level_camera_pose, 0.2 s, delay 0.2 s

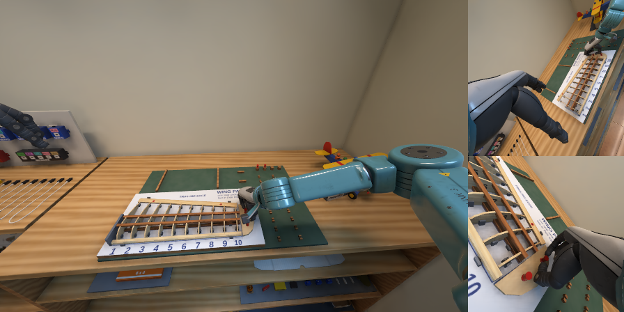R 43 461 371, -2 100 5, -41 -6 91, 10, tips 17 27 106, 18 61 107, 6 44 65. L -368 122 194, 0 100 0, -37 0 -93, 96, tips 15 12 123, 21 -106 124, 4 -106 125. Base. Head -19 32. Camera 490, 0 52 85, 100 0 0
R511615343498600505459494591010t500500500i500500500m500500500 L408530299500600500463500407096t500500500i500500500m500500500 B500500500 E500500

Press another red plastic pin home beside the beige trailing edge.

R516608356498600506469494595008t500503500i499502500m500499509 L408531299
